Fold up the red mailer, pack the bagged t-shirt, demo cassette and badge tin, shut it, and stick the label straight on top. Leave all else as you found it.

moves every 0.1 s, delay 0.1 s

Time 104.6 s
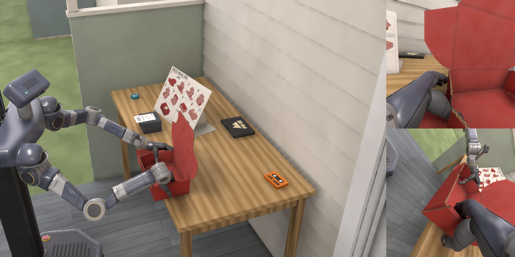C532 R473821624534594506472504596047t515515624i521577625m504578625r488578621l473584611e401800570 L469824686546564438411527462096t521519619i522401626m504394625r487393622l472396603e362797758

R499491502496502499500l500496499 Li500505501
R500491502497501499500 Lt487496501
Rl499500499
R499499500l499500499
R499500499 Li500504501
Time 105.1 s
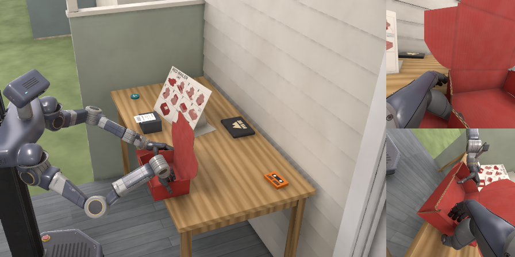C532 R473818625535594500474509596045t515517625i521577625m504577625r488578621l473579609e403796570 L469824686546564438411527463096t521519619i521402626m504394625r487393622l472396603e362797758

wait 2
Li500504500
Li500503500
R500500499 Lt487496500
Li501503501
Lt487496500i501504501
hold
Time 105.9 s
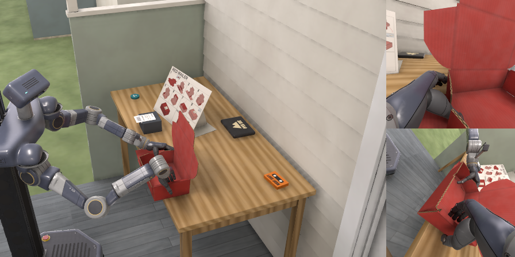C532 R473818625535594501474509596045t515517625i521577625m504577625r488578621l472579609e403796570 L469824686545564438411527463096t520518619i520402626m504394625r487393622l472396603e362797758

Li501504501
L501503500i501505501
L500499500e500500500
L500495499500498500500e503497500
L500492499498495503500i501505502
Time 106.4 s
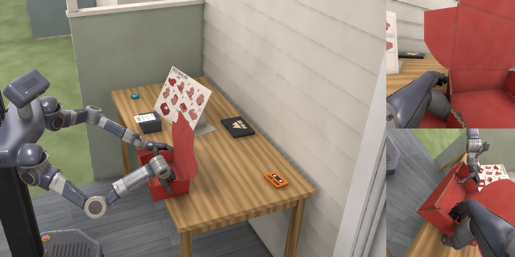C532 R473818625535594501474509596045t515517625i521577625m504577625r488578621l472579609e403796570 L469824686546564439411527462096t518518619i521403626m504394625r487393622l472396603e362797758

L500489497494491507500i500505502
L499488494491488511500i500503500
L499487495489486513500t503498502i500500499
L498484497489485514500t506498503i500496499
L497482500490486513500t507498503i500492498e515486494
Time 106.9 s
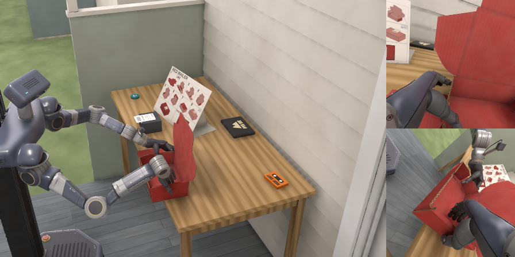C532 R473818625535594501474509596045t515517625i521577625m504577625r488578621l472579609e403797570 L469819684547564439418506444096t508515620i521409628m504394625r487393622l472396603e368794756

L495482504491488511500i500487497e511484497
L493482508493490509500i500488497
L492482509495493507500i500490497
L493487507497496504500
R499500500 L496494503499499502500
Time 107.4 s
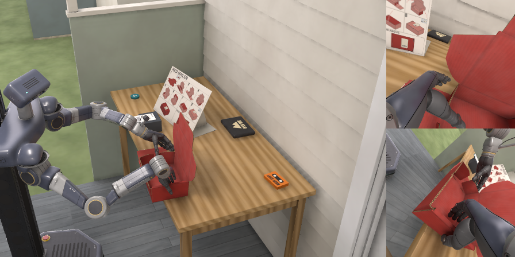C532 R473818625535594501474509596045t515517625i521577625m504577625r488578621l472579609e402796570 L466808687547564439433480428096t515513623i521395624m504394625r487393622l472396603e372787755

L499498501
hold
hold
hold
R496490499491505497500
R494481499483510495500
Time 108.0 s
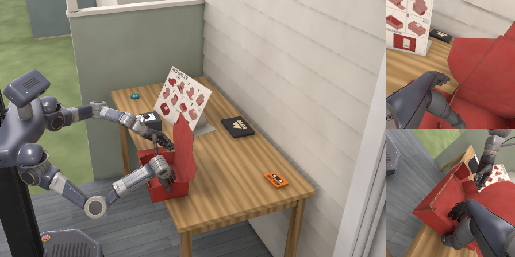C532 R473818625535594501474509596045t515517625i521577625m504577625r488578621l472579609e402796570 L466808688546564439434479428096t515513623i521394624m504394625r487393622l472396603e372786756

R493478499481511494500
R494481501481511495500
R499488511480509495500
R504497520480506495500
R504505516488503497500
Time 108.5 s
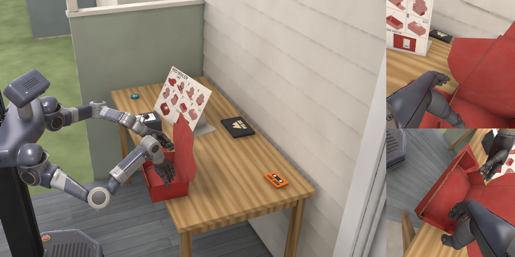C532 R471808625540583461495544590045t515517625i521577625m504577625r488578621l472579609e407786573 L466807688546564439434479428096t515513623i521394624m504394625r487393622l472396603e372786756

R501510505
R499512499500500499500
R498513499
R499513500r500497500l500498500
R500510501t504513499i500497500m500498500r500499500l500501500e500502500
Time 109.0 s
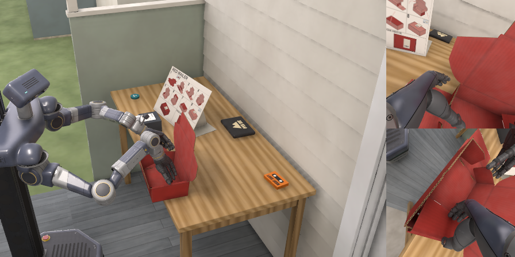C532 R472811629542576451499554584051t511511624i521576625m504577625r488578621l472579609e409785579 L465807688547564439434479428096t515513623i521394624m504394625r487393622l472396603e372786756

R500507502t505517499i500496500r500495500l500495500
R499505503t505520499i500496500m500498500
R499499501t505520499i500497500
R500492500t505521498i500497499m500499499
R499487500t504519498
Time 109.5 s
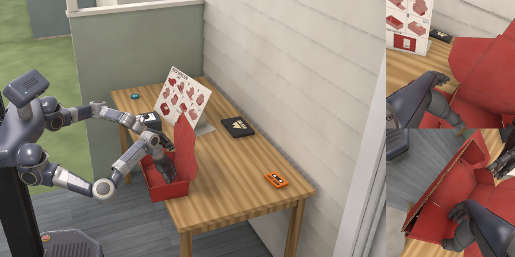C532 R472812630542576450500555583047t511511624i521572625m504574625r488573621l472574609e409784580 L466808688546564439434479428096t515513623i521394624m504394625r487393622l472396603e372786755

R498485501t503515498i500498500m500499500
R498489500t502509498i500498500m500499500
Rt500489501i500507501m500503501r500505500l500506500
Ri500509501
Rt499488502i500510501
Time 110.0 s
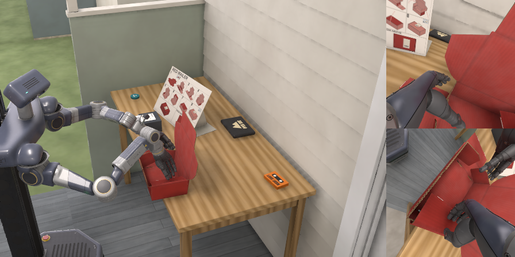C532 R472806631542577451499554584025t516531622i521570624m504573625r488572621l472574609e410782580 L466808688546564439434479428096t515513623i521394624m504394625r487393622l472396603e372786756

hold
hold
R500500496504499501500t500496500i501506500m500504500r500504500l500503500 L498490498t500493502i500507501m500505500r500504500l500504502
R500500493508498502500t500489500i501513499m500511500r500511500l501510500 L498480497t500485502i500515501m500512500r500512500l500510505
R500501491510498503500i501514499 L497477496t500485501i500514500m500512500l500510505e506485499
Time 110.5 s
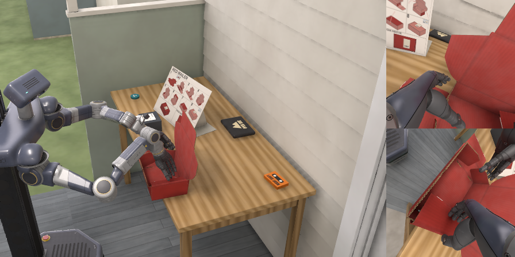C532 R472806630541578454498552586048t515516624i521580625m504577625r488578621l472580609e410782579 L466806688546564439434479428096t515511623i521396625m504395625r487394622l472398603e372786756

R500502491510498502500i500510499 L498478495501501500500t500490500i500505500m500511500r500511499e505485500
R501501493509498502500l500501500 L499484495504506499500i500503500m500505500r500504500l500502501e503489500
R500501496508498502500i500501500 L499491494508511497500t500482498i500519500m500514501r500520500l500509502e501491501
R500501497506499501500i500499501 L500496494511515497500t500492498i500511500m500510500r500511500l500508501e500491502
R499501498506499501500i500497501 L500498493512518497500t500504499i500496500m500499500r500498499l500498499e500493501
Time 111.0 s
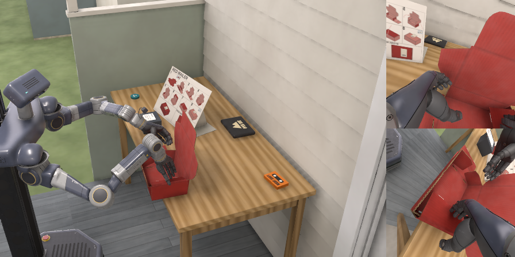C532 R473808627539587470492535593070t515506624i521594624m504587625r488588621l473590609e407787574 L465797685542567439427485433064t515492625i521414626m504412625r487412622l473410609e374779756

R500501498506498501500i500496501 L500499493513519496500l500495499e500492501
R500502498506498501500i500495500 L500500493513519496500r500492500e500492501
R500502497505499501500i500495500 L500500492513519496500e502492499
R500502497505499501500i500495500 L499499491513519496500e503492498
R499502497506498501500 L499499492513518496500l500499500e504491498
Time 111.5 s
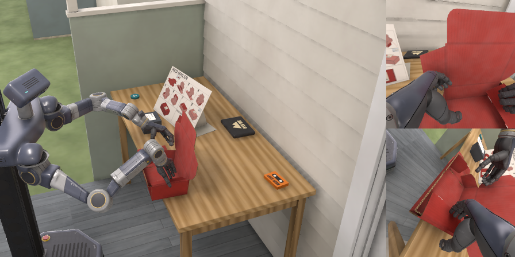C532 R473809627538591481489525596068t515506624i521590625m504587625r488588621l472590609e405790572 L465797682526579445408504462069t515495624i521411626m504411625r487410622l472410609e374774756

R499501497506498501500i500497500e499505497 L500499492513518496500e505491497
R500501497506499502500 L500499492513519497500l500499500
R500501498506499501500i500498500 L499498491513519496500
R499503498505498501500 L499500491513519496500
R500502498505498501500 L499500491513518496500
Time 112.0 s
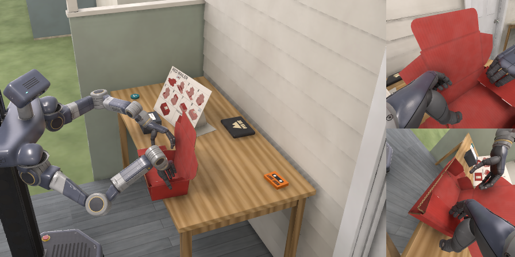C532 R473810626536593493486513598066t515506624i521586625m504587625r488588621l472590609e404793570 L465797678515590459401516499070t515496624i521411626m504411625r487410622l472409608e376769755

R500502498506499501500 L499502491513518496500
R499502498507499501500i500500501 L499504491513519496500e510496491
R499503499507499501500 L498505491513519496500
R499503500507499501500 L498506490513519496500
R499504500507498501500 L498506490514519497500
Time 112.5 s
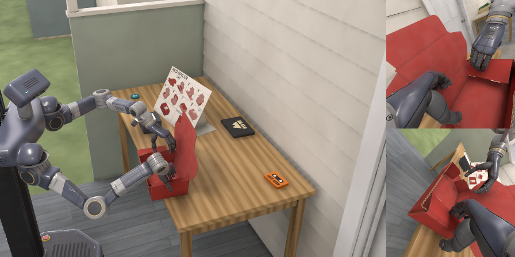C532 R473811626534594505483501599066t514506624i521586626m504587625r488588621l472590609e402796569 L465799673511597478410519538070t515496624i521411626m504411625r487410622l472409608e381767750

R499503499507498501500i500501500 L498506491514518497500
R499503499507499501500i500501499 L498506490513518496500
R499504500507499501500 L497507490513519496500
R499503499506499501500 L497507491513519496500e509497487
R499503499506499501500 L497509492512517497500e509498488
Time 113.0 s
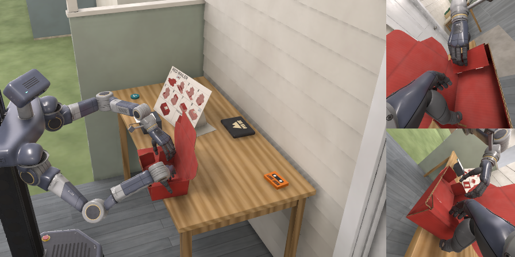C532 R473813626532593519481486597066t514506624i521587625m504587625r488588621l472590609e400800569 L464803669514599500431510572070t515496624i521411626m504411625r487410622l472409608e386767744

R499502500504499501500 L498521494507511498500e505508493
L499536498503504499500e501516498
L499542501e500523499
L499539500e499522499
L499533500e499517499
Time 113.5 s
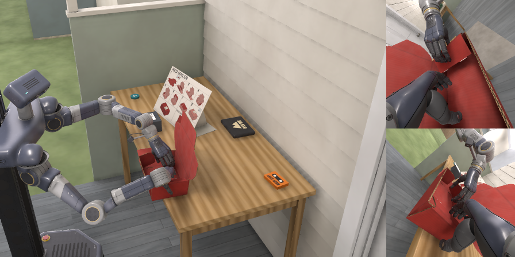C532 R473814626530592525479480596067t514506624i521588625m504587625r488588621l472590609e400802569 L464816667517598509444502583070t515496624i521411626m504411625r487410622l472409608e388772741

L499524500
L499513500
hold
Ri501499501 Lt503498501
Lt503497501i502500500
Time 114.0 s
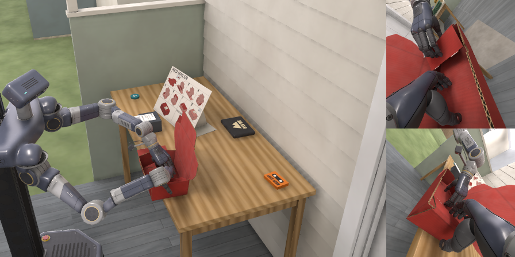C532 R473814626531592525479481596067t514506624i521588625m504587625r488588621l472590609e400802569 L464826666518598509444503583072t513498624i520411625m504411625r487410622l472409608e388776740

Lt504497501
Ri500499500 L499511503t504496501
hold
R501501501 Lt504495501
hold
R500500501 Lt505495501
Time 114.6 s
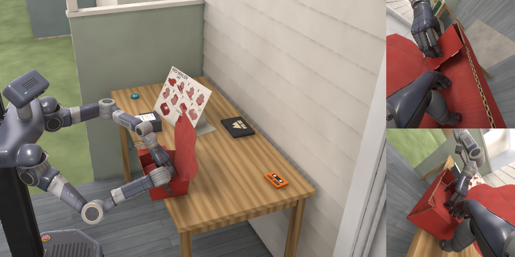C532 R473814626531592525479480596066t514506624i521587626m504587625r488588621l472590609e400802569 L464826666518598510444502583072t513497624i521411625m504411625r487410622l472409608e388776740

hold
L499511502499501500500t505495501
Ri499500499
R498502500499501499500t500505500i500501500m500495500r500495500l500496500 Lt505494501
R494504500496502497500
R492506499493503496500t500505500i500501500m500495500r500495500l500496500
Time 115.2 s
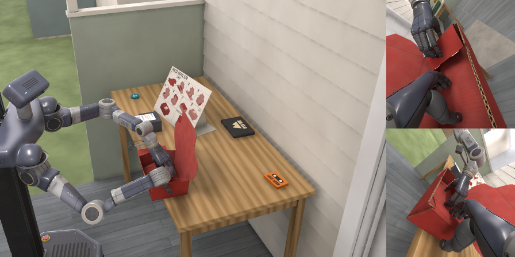C532 R473814626531592525480481596066t515506624i521587625m504587625r488588621l473590609e399803569 L464826666518598510444502583072t514497624i521410625m504411625r487410622l472409608e388776740

R491507499493503495500t500504500m501500500r500495500l500496500 Lt505493501
R492507499494502496500t500504500m501500500r500495500l500495500 Lt506493501
R495506499495500499500t500504500r500495500l500496500
R497506499496499501500t500504500m500499500r500495500l500496500 Li501501501
R498506499496498501500t500504500m500499500r500495500l500496500 Lt506493500
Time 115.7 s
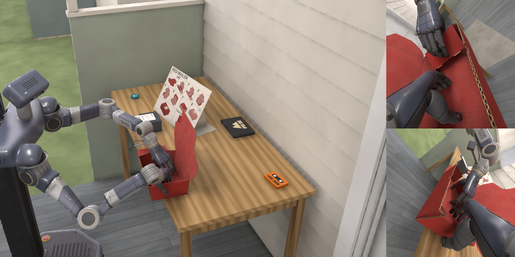C532 R469817625538591513483493598058t515514624i521589625m504585625r488578621l473581609e396807567 L464826666518598510444502583071t514497625i521410625m504411625r487410622l472409608e388776740

R498506499496497502500t500504500m500499500r499500500l500496500 Lt504496501i501502501
R499506499497497503500t500503500r500501500l500496500 Lt501491500i500505500m500502500
R499507499497498503500t500503500l500495500 Lt501485500i500509500m500504500
R499508498496498503500t500503500m501500500l500495500 Lt502476498i500513499m500506499
R499507497t500503500l500495500 Lt502478499i500512500
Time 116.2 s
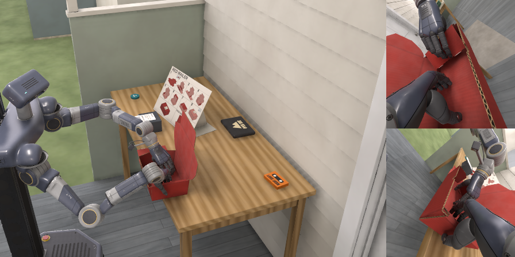C532 R468819625535593510479497598054t515519624i520590625m503586625r487578621l472574609e397805567 L464826666518598510444502583070t514497624i521410626m504413625r487410622l472409608e388776740

R499506497t500503500l500495500 Lt502483500i500508500m500501500
R500507495t500503500m500499500r501500500l500495500 Lt503493500i500502500m500498500
R500507494t500503500m500499500l500495500 Lt503498500i501500500m500497500
R499507494t500503500m500499500l500495500 Lt503500500i500499500m500497500
R499507494t500503500m501500500r501500500l501500500 Lt503502500i500498500m500497500
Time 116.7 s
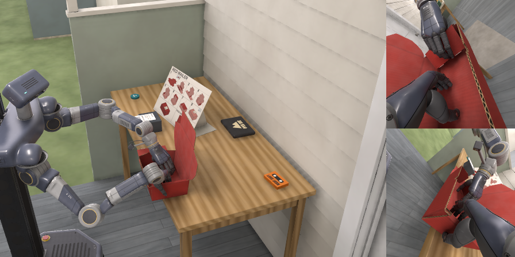C532 R467820624535593509478498598052t515523624i520591625m503588625r487581621l472567609e397805567 L463826666518598509445502583059t512489624i520415625m504415625r487410622l472409608e388776740

R499507493t500503500i501498501 Lt503502501
R499508493t501506499i501493501m501497500r500502500l501518500 Lt503503501i501497500
R499508493 Lt503504501
R499508494l501513499
Rt500502499r501498500 Li500496500
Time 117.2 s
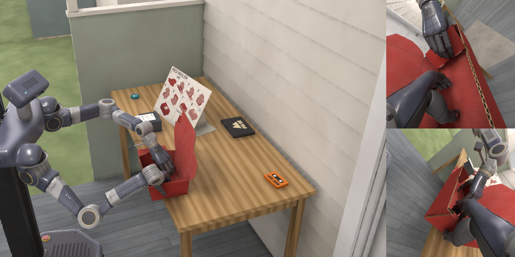C532 R467821623535593510478498598049t515528624i519594625m503591625r487584621l472582610e396806566 L464826666518598509445502583061t512490624i521415625m504412625r487410622l472409608e388776740

Rt500501499l500502499
Rl500501500 Lt503504500
hold
Rl500499500 Lm500499500
Rl501500500 Lt503504501
L499511502
R500505496499499502500t500501500i501496501m501497500r500499500l500501500 L499510502
